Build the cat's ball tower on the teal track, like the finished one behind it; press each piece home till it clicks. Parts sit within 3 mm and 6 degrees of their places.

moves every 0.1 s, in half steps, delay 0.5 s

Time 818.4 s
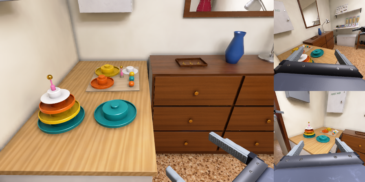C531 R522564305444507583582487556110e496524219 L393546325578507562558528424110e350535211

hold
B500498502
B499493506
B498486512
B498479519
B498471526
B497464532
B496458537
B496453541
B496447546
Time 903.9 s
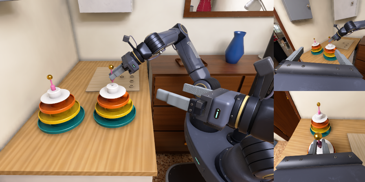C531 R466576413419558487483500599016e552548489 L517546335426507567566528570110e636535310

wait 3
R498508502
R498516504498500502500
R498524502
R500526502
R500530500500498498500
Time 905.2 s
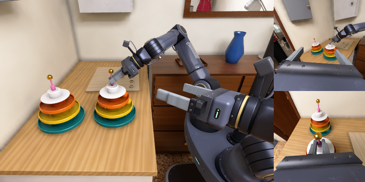C531 R466582414419557486483501599016e552549490 L517546335426507567566528569110e636535310

hold
R502524504500500490500
R502512504500500492500
R502500502500500494500
R502490502500502496500e498500500
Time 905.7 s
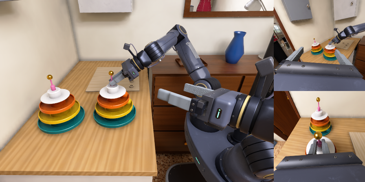C531 R466584414418556486483500599017e551550490 L517546335426507567566528569110e636535310

R502486502
R502486500500500500500
hold
hold
hold
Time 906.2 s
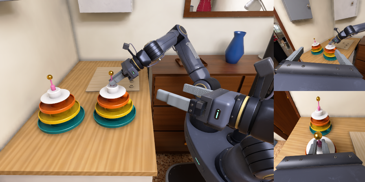C531 R465584414419557485482501598016e552550490 L517546335426507567566528570110e636535310

hold
R502498500
R502504500
R504506500500500502500
R504504500
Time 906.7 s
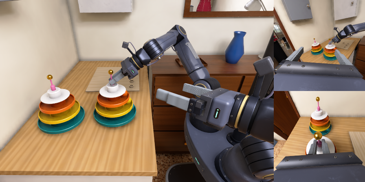C531 R465583414420558486483501599017e551550490 L516546335426507567566528569110e636535310

R502504500
hold
hold
R502504500500500500524
hold
hold
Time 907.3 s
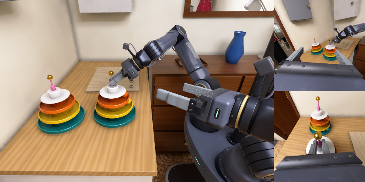C531 R465584414419557486483500599017e551550491 L517546335426507567566528569110e636535310

hold
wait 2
R506496502
R514490503
R532480505
R552468510
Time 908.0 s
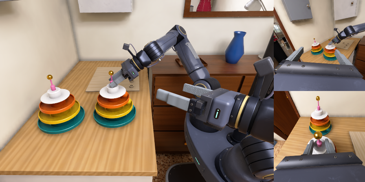C531 R465584414419557486483500599040e551550491 L517546335426507567566528570110e636535310

R570460513e547500522
R583458515e543512530
R585462515e535522531
R581468515
R568478513
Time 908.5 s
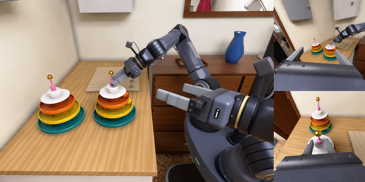C531 R470582415419557486483501599041e554549491 L516546335426507567566528569110e636535310

R548484510
R524492505
hold
hold
hold
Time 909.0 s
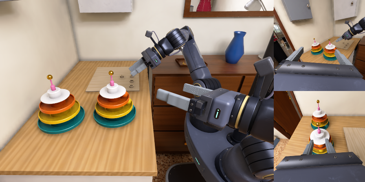C531 R490572419419557486483500598041e564553498 L517546335426507567566528569110e636535310

R502498500
hold
hold
hold
hold
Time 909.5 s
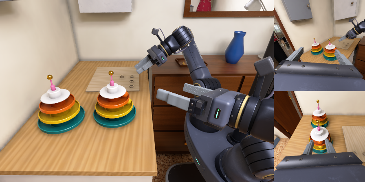C531 R495571420419557486483500599041e565555500 L517546335426507567566528569110e636535310

hold
hold
hold
hold
hold
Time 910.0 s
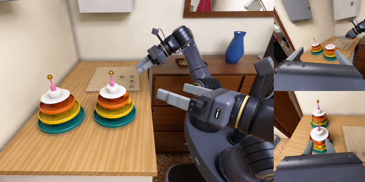C531 R495571420419557486483500599041e565555500 L517546335426507567566528569110e636535310

done
